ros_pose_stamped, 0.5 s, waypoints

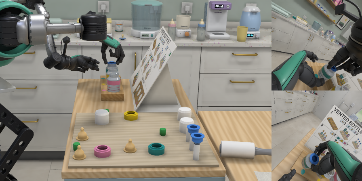R 561 -46 115, 4 5 -100, 87 -50 1, 37, tips 15 21 125, 24 73 126, 7 73 126, -10 41 64, -21 40 58. L 503 -5 89, 80 -48 -36, -51 -86 -1, 66, tips 15 -6 124, 24 -87 126, 6 -87 125, -10 -40 66, -22 -39 60. Base. Camera -542 -1703 642, 57 76 -32, 80 -59 2
right_pose: {position: {x: 0.5612, y: -0.0461, z: 0.1146}, orientation: {x: -0.865, y: -0.501, z: -0.028, w: 0.012}}
right_gripper: {position: 0.0373}
right_thumb: {thumb_x: 0.0149, thumb_y: 0.0207, thumb_z: 0.1249}
right_index: {index_x: 0.0242, index_y: 0.0733, index_z: 0.1257}
right_middle: {middle_x: 0.0065, middle_y: 0.0728, middle_z: 0.1256}
right_ring: {ring_x: -0.0099, ring_y: 0.0408, ring_z: 0.0643}
right_little: {little_x: -0.0209, little_y: 0.0397, little_z: 0.0579}
left_pose: {position: {x: 0.5035, y: -0.0046, z: 0.0892}, orientation: {x: 0.795, y: -0.221, z: 0.545, w: 0.147}}
left_gripper: {position: 0.0659}
left_thumb: {thumb_x: 0.0150, thumb_y: -0.0063, thumb_z: 0.1244}
left_index: {index_x: 0.0237, index_y: -0.0869, index_z: 0.1256}
left_middle: {middle_x: 0.0058, middle_y: -0.0875, middle_z: 0.1251}
left_ring: {ring_x: -0.0100, ring_y: -0.0402, ring_z: 0.0663}
left_little: {little_x: -0.0217, little_y: -0.0393, little_z: 0.0597}
base: {forward: 0.0000, left: 0.0000, turn_left: 0.000}

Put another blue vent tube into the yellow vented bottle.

right_pose: {position: {x: 0.5563, y: -0.0611, z: 0.1396}, orientation: {x: -0.865, y: -0.501, z: -0.028, w: 0.013}}
right_gripper: {position: 0.0625}
right_thumb: {thumb_x: 0.0148, thumb_y: 0.0077, thumb_z: 0.1249}
right_index: {index_x: 0.0243, index_y: 0.0863, index_z: 0.1257}
right_middle: {middle_x: 0.0066, middle_y: 0.0856, middle_z: 0.1256}
right_ring: {ring_x: -0.0099, ring_y: 0.0409, ring_z: 0.0634}
right_little: {little_x: -0.0205, little_y: 0.0398, little_z: 0.0579}
left_pose: {position: {x: 0.5027, y: -0.0036, z: 0.0884}, orientation: {x: 0.797, y: -0.222, z: 0.543, w: 0.148}}
left_gripper: {position: 0.0657}
left_thumb: {thumb_x: 0.0152, thumb_y: -0.0060, thumb_z: 0.1244}
left_index: {index_x: 0.0236, index_y: -0.0871, index_z: 0.1256}
left_middle: {middle_x: 0.0058, middle_y: -0.0877, middle_z: 0.1251}
left_ring: {ring_x: -0.0101, ring_y: -0.0402, ring_z: 0.0658}
left_little: {little_x: -0.0211, little_y: -0.0392, little_z: 0.0600}
base: {forward: -0.0001, left: 0.0001, turn_left: 0.000}
